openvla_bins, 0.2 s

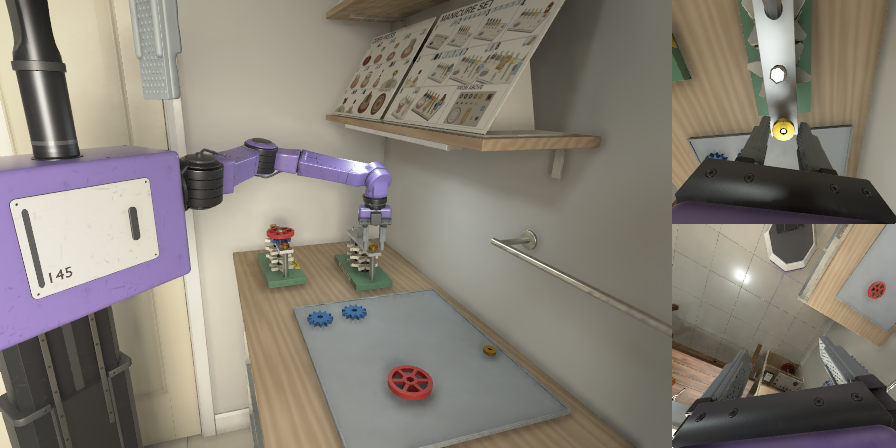R -148 -84 226, -1 95 30, 55 -25 80, 94. L 115 65 1214, -1 95 31, 100 0 1, 39. Base. Camera 572, 1 -95 -30

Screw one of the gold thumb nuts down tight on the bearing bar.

128 128 128 128 128 128 255 128 128 128 128 103 120 105 128 128 128
